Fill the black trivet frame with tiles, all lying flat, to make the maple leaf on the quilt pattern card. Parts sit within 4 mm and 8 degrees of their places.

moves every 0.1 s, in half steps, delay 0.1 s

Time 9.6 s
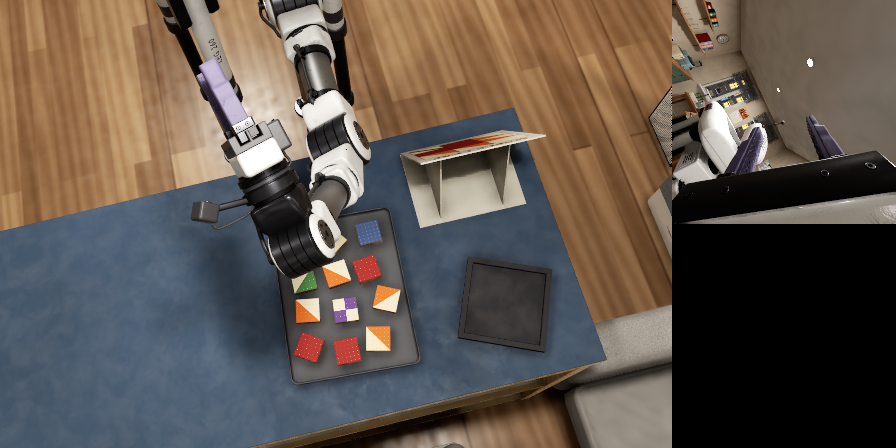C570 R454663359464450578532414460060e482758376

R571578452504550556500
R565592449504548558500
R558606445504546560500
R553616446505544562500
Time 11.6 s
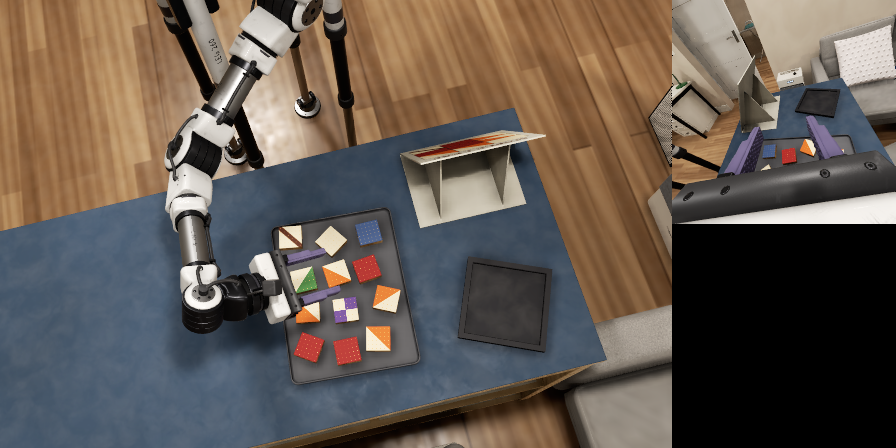C570 R478793334580550533534508406060e407798397

R492624559480502538500
R493612565479500532500
R496586559480498524500
R499558546486498516500
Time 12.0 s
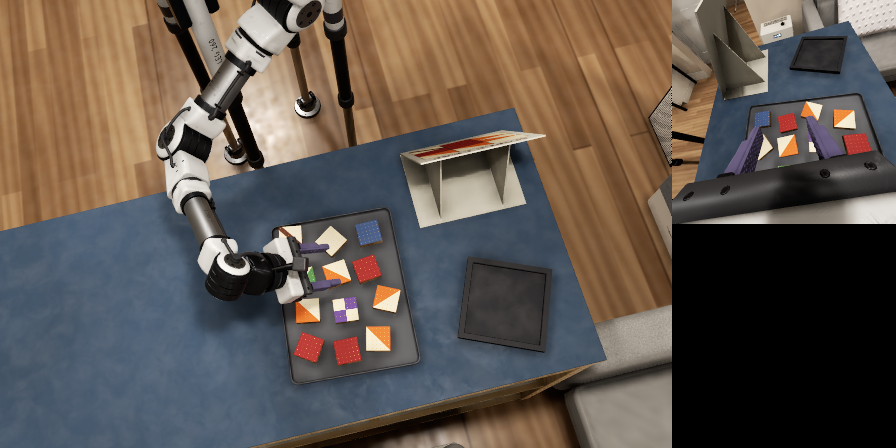C570 R477815344567570525531504405060e401805406

R499530526493498509500
hold
hold
R500498500500500500500
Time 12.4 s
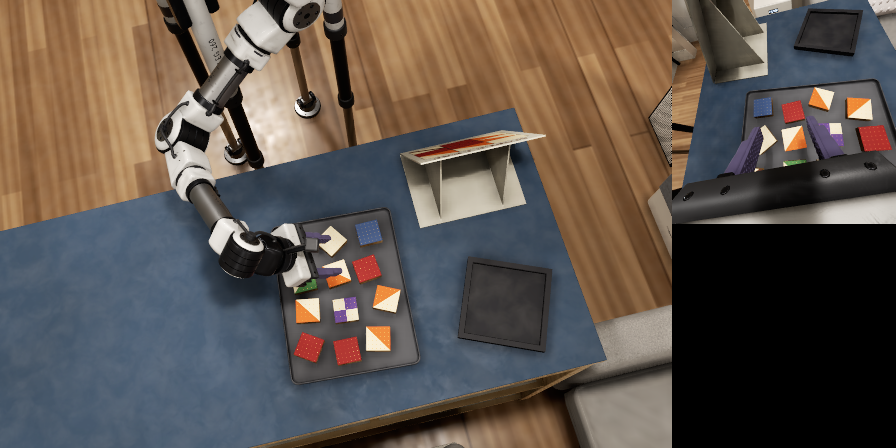C570 R477823350561577521532500405060e399810412

hold
hold
R500500498e490486501
Re474458501
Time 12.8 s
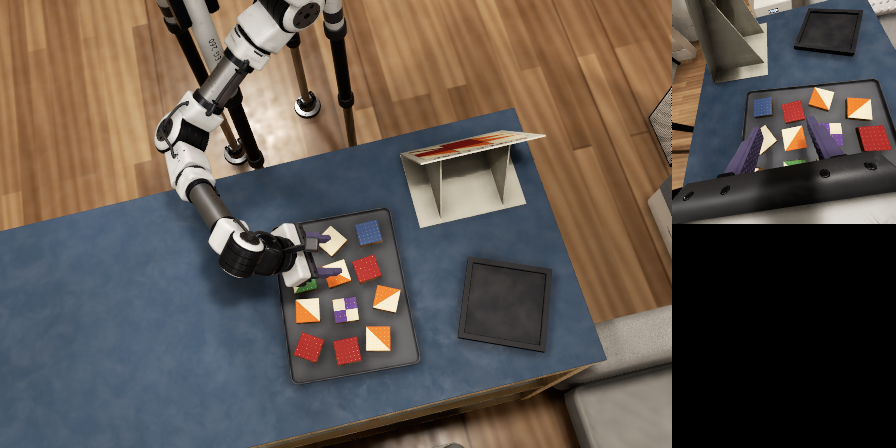C570 R477823350561577521532500405060e398809412

Re460432502
R500498500e460420500
Re464418500
Re470416499
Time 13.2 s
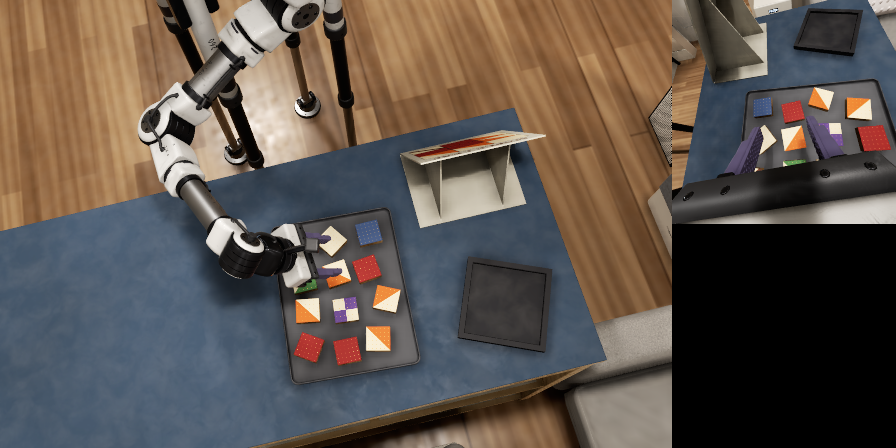C570 R476823350561577521532500405060e393798412

Re476416499
R500498500e482414498
Re488414497
R502500500e495410492
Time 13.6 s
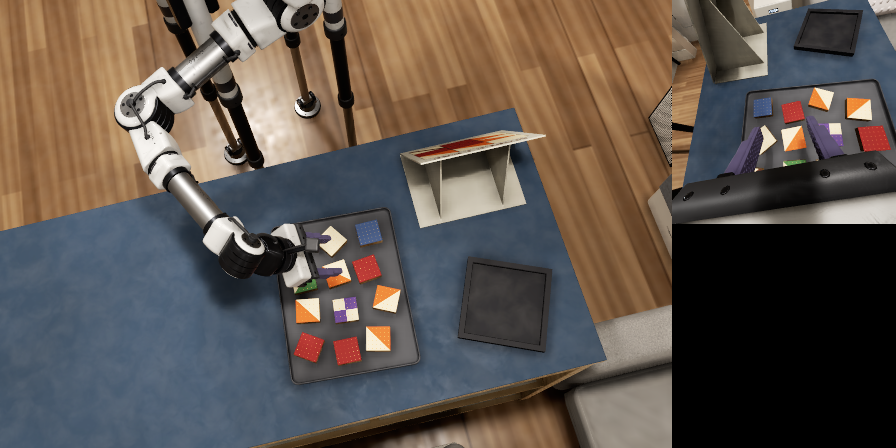C570 R476823350561577521532500405060e387777411

hold
Re505420493
hold
R498498498
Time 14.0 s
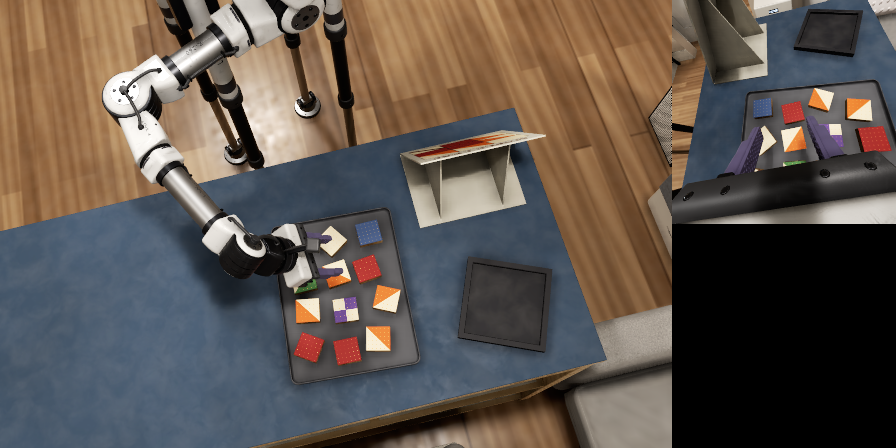C570 R477823350561577521532500405060e388762410

Re500498500
hold
hold
hold
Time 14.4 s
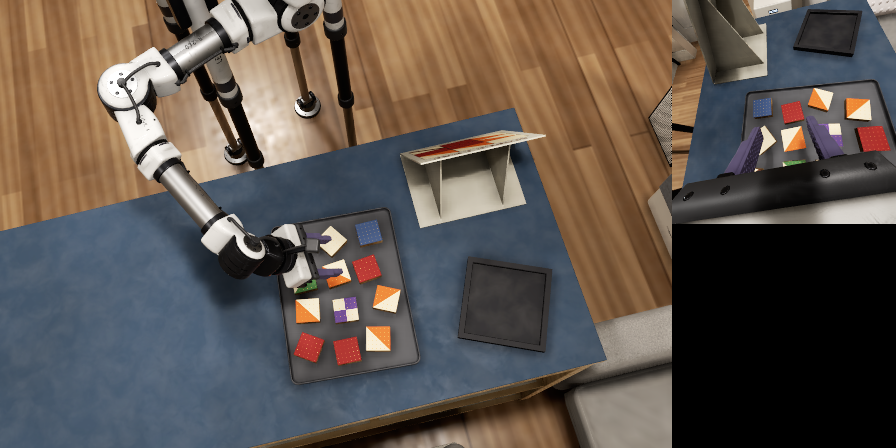C570 R476823350561577521532500405060e388761410

R502542498498502500494
R501584494
R501606494
R499594494
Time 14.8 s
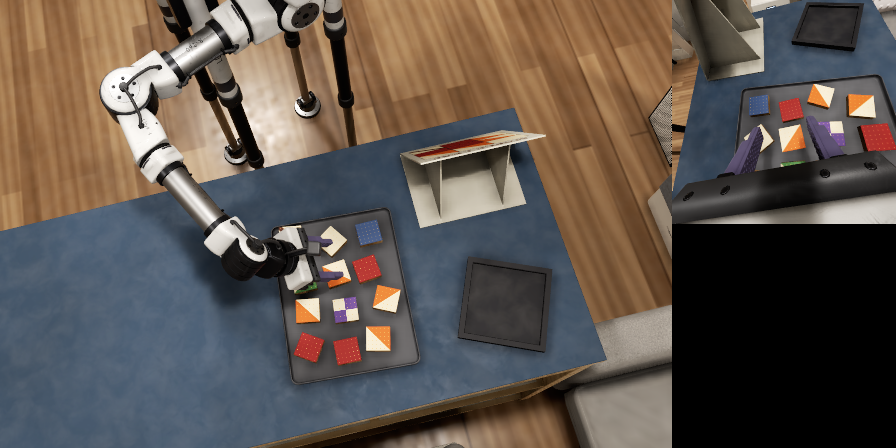C570 R477833350561577520532500405055e389769408

R500560498
R500526500
hold
hold
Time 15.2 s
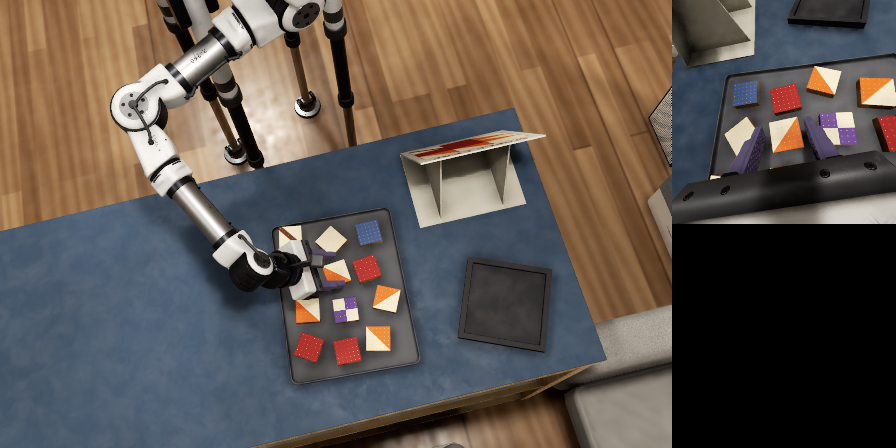C570 R477844349561577520532500405054e389773408

hold
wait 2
R500528502
R503554506
R505552506
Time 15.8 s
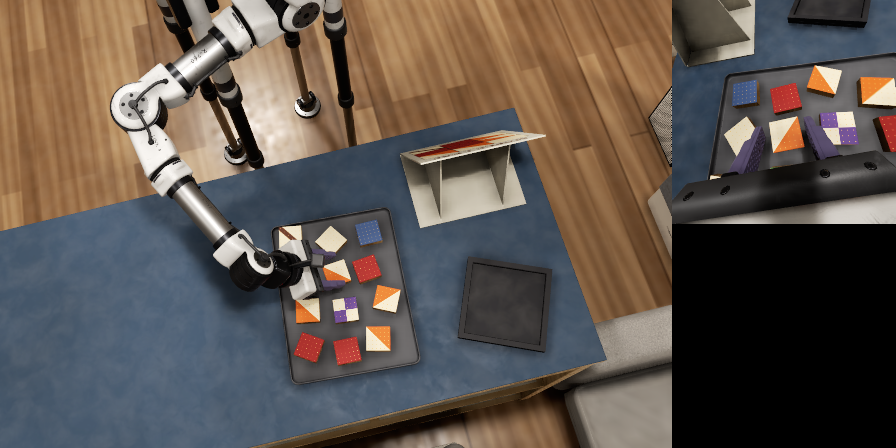C570 R477845349561577520532499405054e390774408

R502524502
R500506500
R498502500
hold
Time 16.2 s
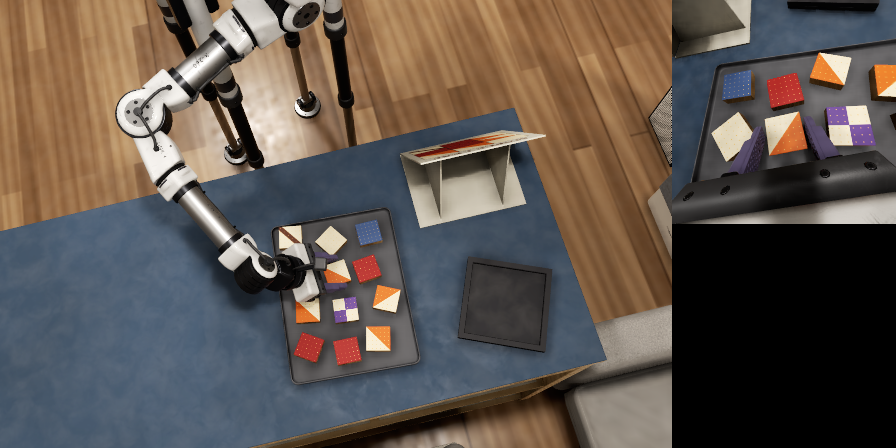C570 R477852350561577520532499405054e390778407

R500500500500500500483
hold
hold
hold
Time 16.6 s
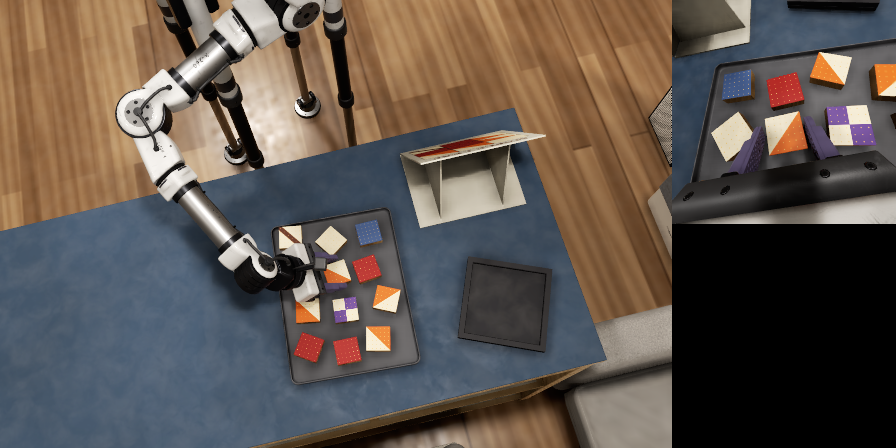C570 R477852350561577520532499405053e390778407

hold
hold
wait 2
R500478500e498478498
R504456500e498470498
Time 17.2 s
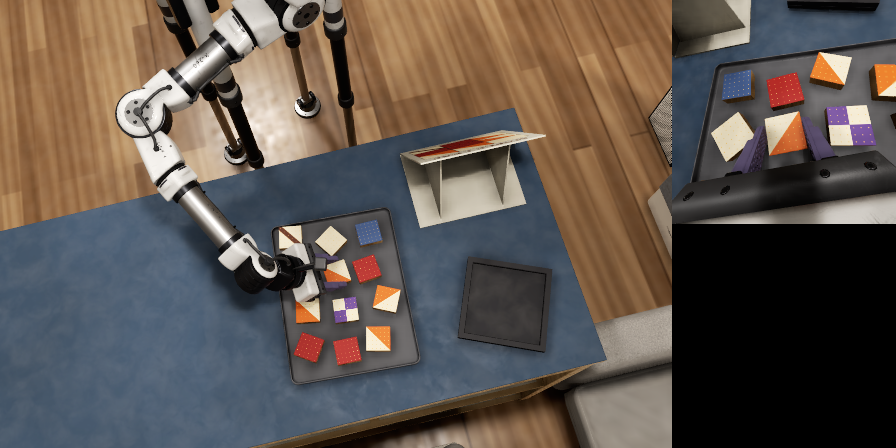C570 R477852350561577520532500405048e390778407

R534450496500504500500e507466487
R568462495502510500500e520478476
R596474494502514500500e534480460
R606476491500516500500
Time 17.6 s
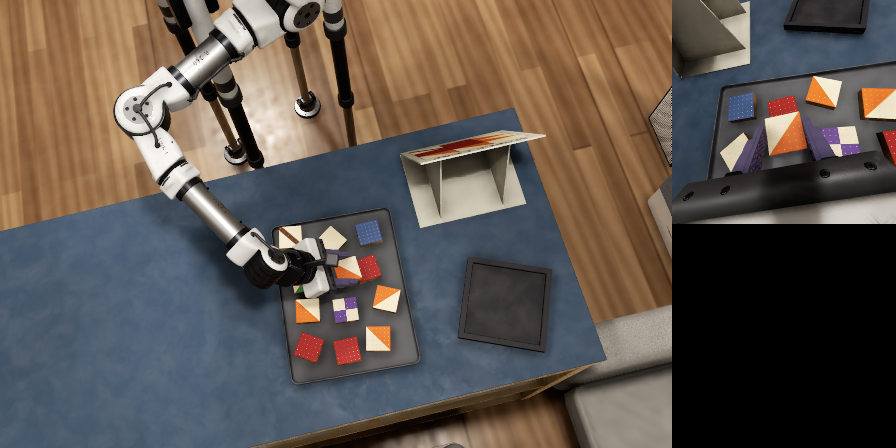C570 R486843349562577518527500404048e392772405

R608486492500516500500
R612486492500516500500
R612492492500516500500
R612494492498516500500
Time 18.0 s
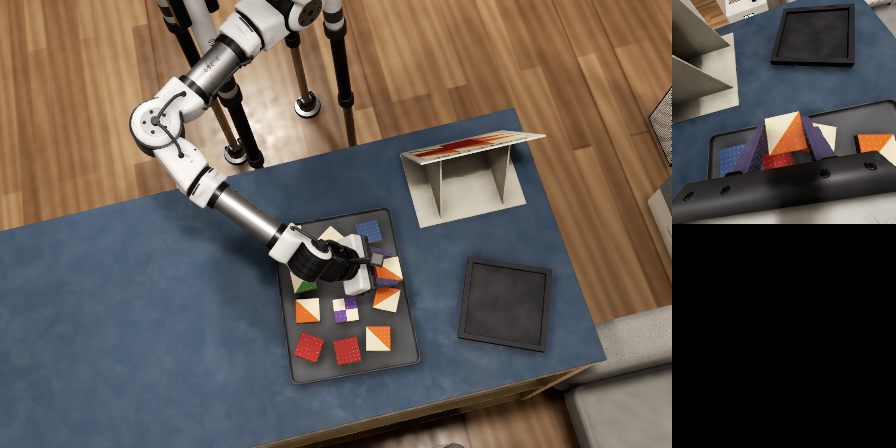C570 R511840347563577510516500401048e404767393

R610496492498516500500
R610498492500516500500
R610500492500516500500
R610502490500516500500
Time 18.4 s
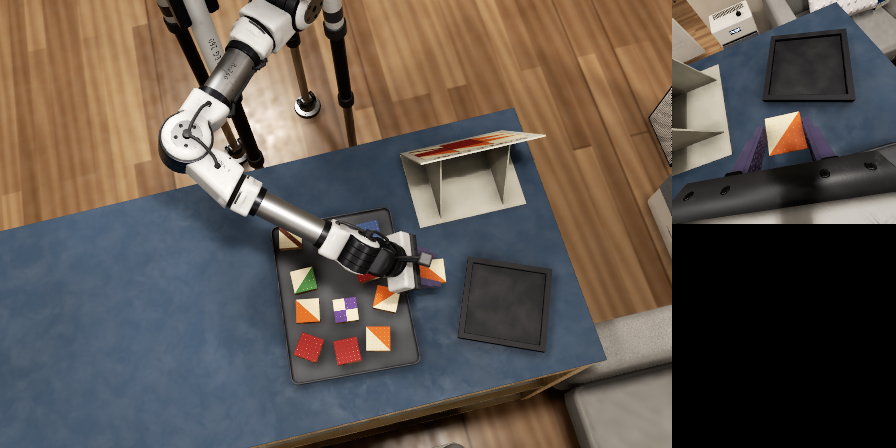C570 R530839346564577504506500400048e416763385

R610504492500516500500
R610506490498516500500
R610508492498516500500
R610510492498516500500
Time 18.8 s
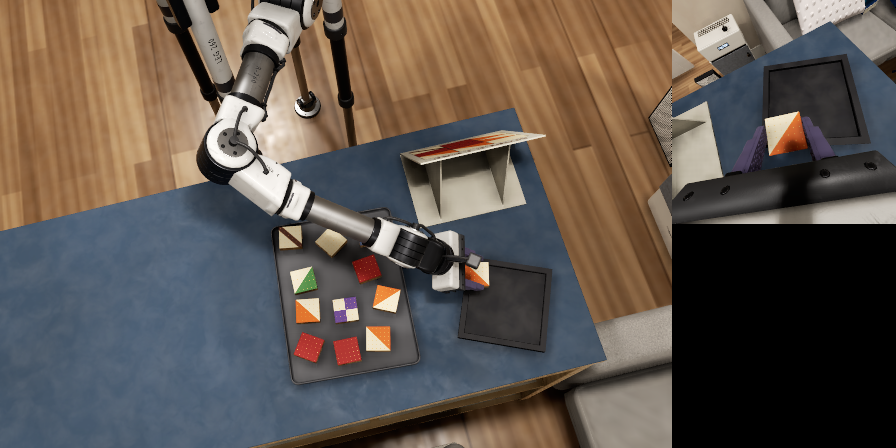C570 R552840344564577497496500400048e436758377

R608516492500518500500
R604520491500516500500
R584522491500514500500
R560522494498510500500
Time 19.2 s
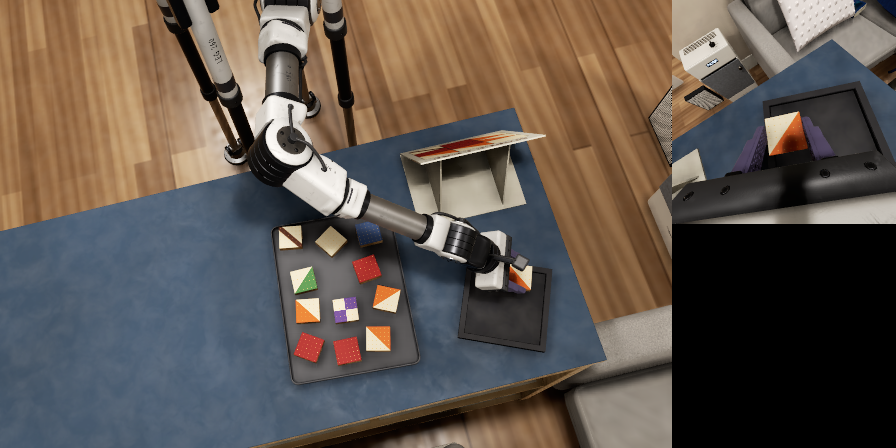C570 R574843343564576490485500401048e459754374

R530514495498506500500
hold
R500500498
hold
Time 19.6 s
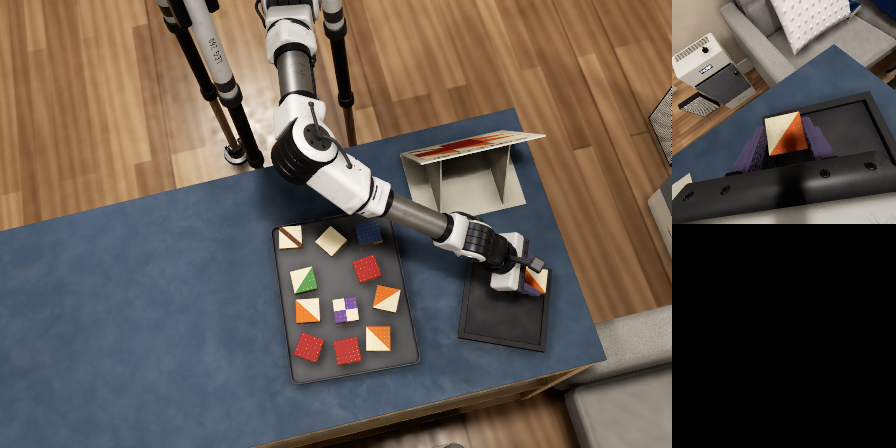C570 R580845342563576488481500402048e469754375

hold
R500508498
R499516494498498498500
R500520496
R500518498
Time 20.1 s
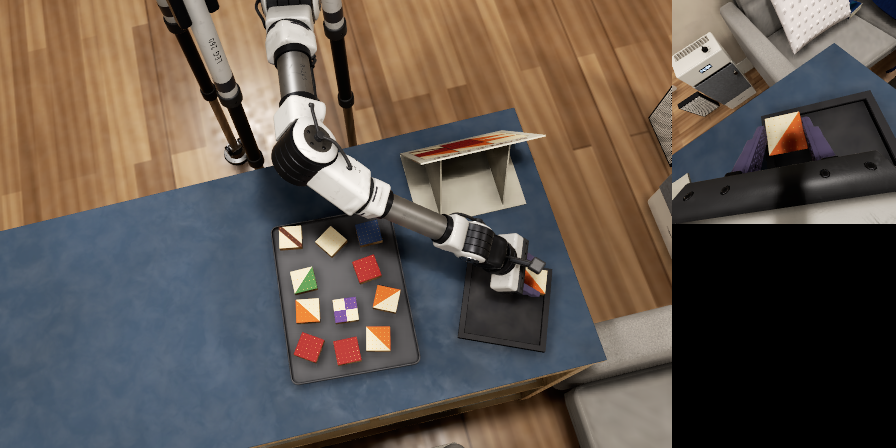C570 R580847342564576488482499402048e469756375

R502512502
R504508502500500500515
R504504502500500500512
hold
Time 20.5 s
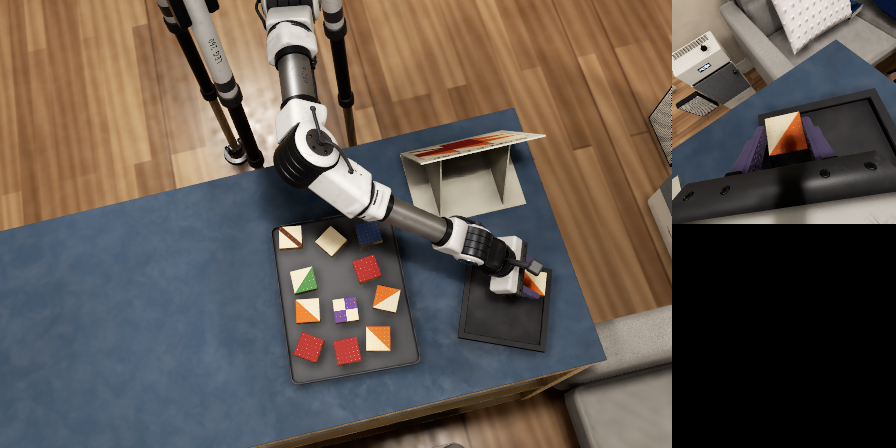C570 R580850342564576488482499402049e470758374

hold
hold
hold
hold
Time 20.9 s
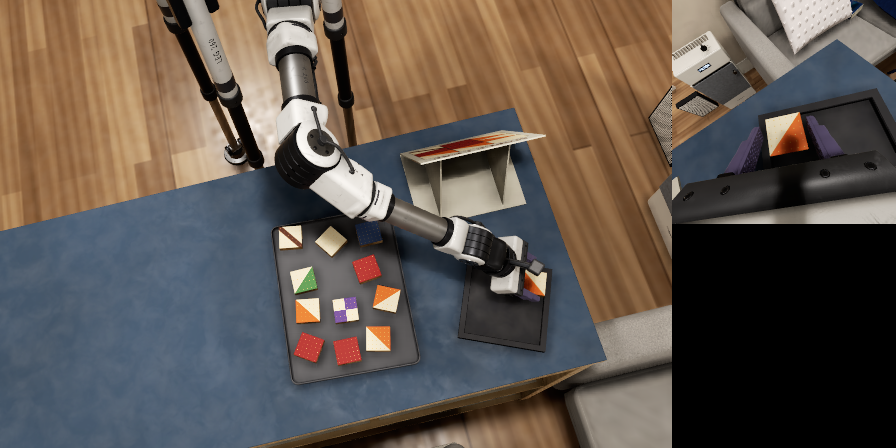C570 R580850342564576487482499402060e470758374

hold
R500484500
R494466499
R463458490
R428466482500504500500
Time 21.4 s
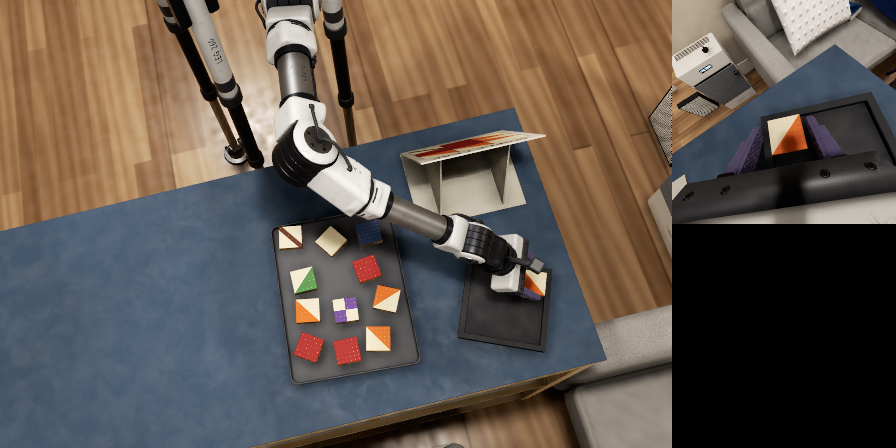C570 R579846342564576487482499402060e469756375

R400476472
R392480471500504500500
R386486468500504500500
R386488470500504500500
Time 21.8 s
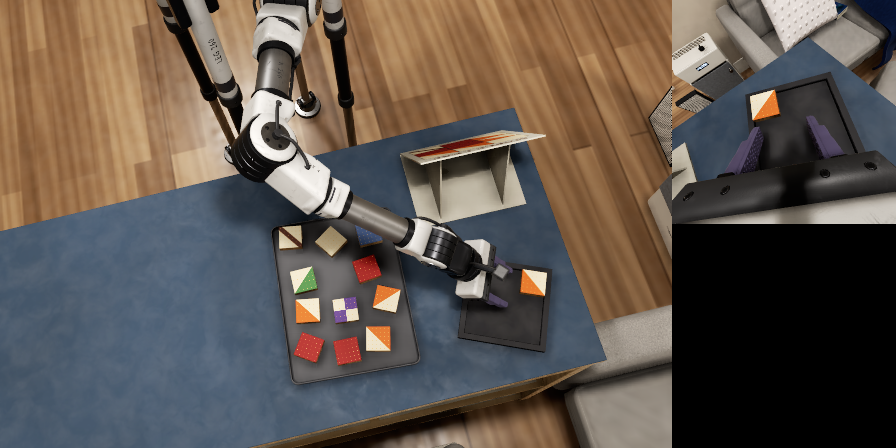C570 R560841336564576485479498402060e453751375

R384492470502504498500
R386494470502504498500
R384496468500506500500
R386496468500504500500
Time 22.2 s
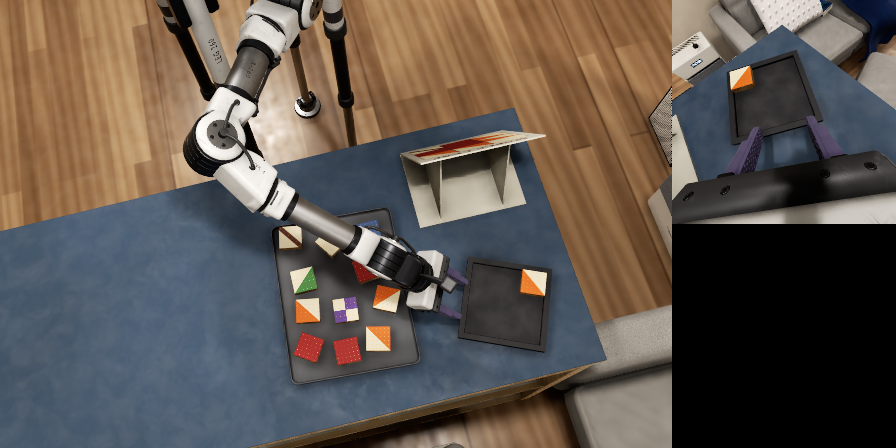C570 R536839330564575484476499403060e431754379

R386498470500504500500
R386502470502504498500
R386502468500506500500
R384504468
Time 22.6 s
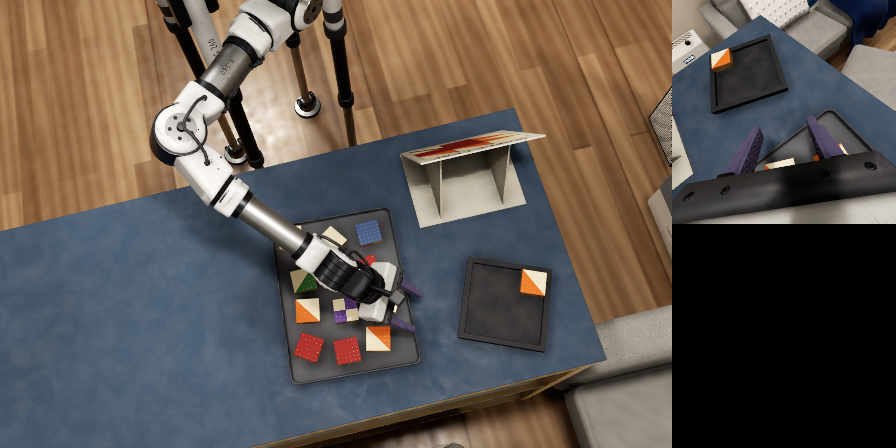C570 R513839324563575482473499404060e414759387

R384504468500504500500
R384508470502504498500
R386510470500506498500
R386512470500506500500e461524534
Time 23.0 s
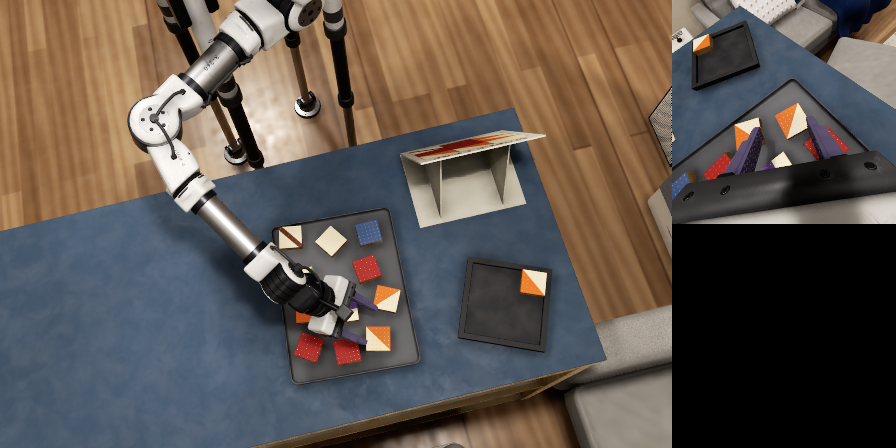C570 R490840318563575480470500405060e401766396

R386516470
R390520470500504500500
R409522476
R434522483500504500500
